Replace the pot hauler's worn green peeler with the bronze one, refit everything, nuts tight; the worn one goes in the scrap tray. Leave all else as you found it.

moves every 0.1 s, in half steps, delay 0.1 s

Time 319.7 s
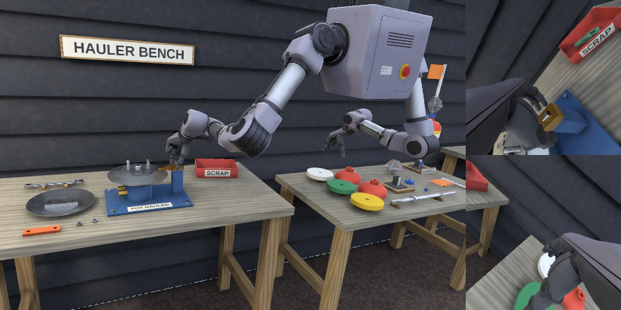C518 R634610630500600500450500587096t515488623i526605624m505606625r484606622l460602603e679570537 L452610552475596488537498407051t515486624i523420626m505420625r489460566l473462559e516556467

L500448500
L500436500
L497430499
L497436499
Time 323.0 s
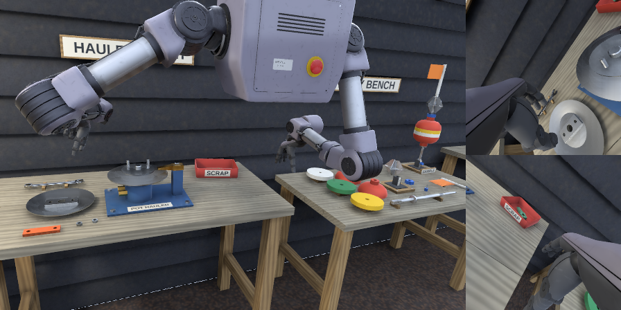C518 R564610568500600500462500592096t515488623i526605624m505606625r484606622l460602603e597570470 L373590514473596491524498403055t515488624i524418626m505418625r489460566l473462559e409535415

hold
hold
hold
hold
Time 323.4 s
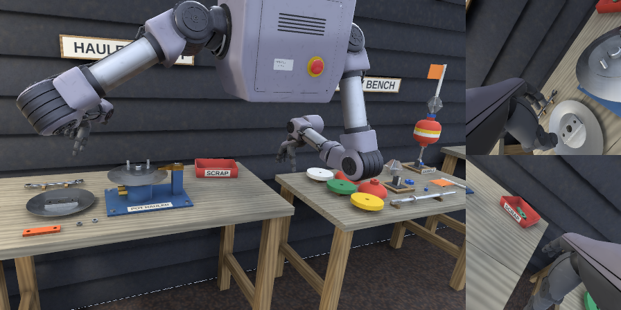C518 R564610569500600500462500592096t515488623i526605624m505606625r484606622l460602603e597570470 L374590514473596491524498403055t515488624i524418626m505418625r489460566l473462559e409535415

L482526502501498494500
L466554506504494488500
L453580509508492483500
L446588509510492482500
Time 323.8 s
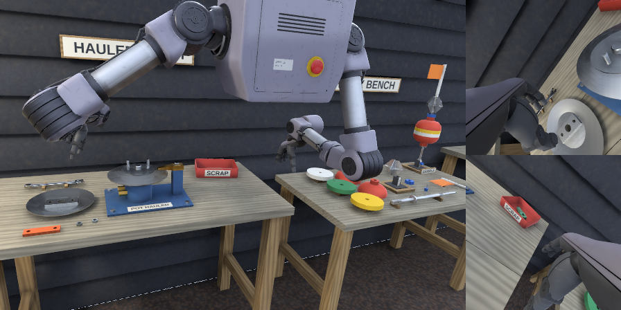C518 R564610569500600500462500592096t515488623i526605624m505606625r484606622l460602603e597570470 L371596515477597492526498403055t515488624i524418626m505418625r489460566l473462559e412540418

L441594508509492480500
L439596509509492480500
L443594508507492481500
L449592507506492484500
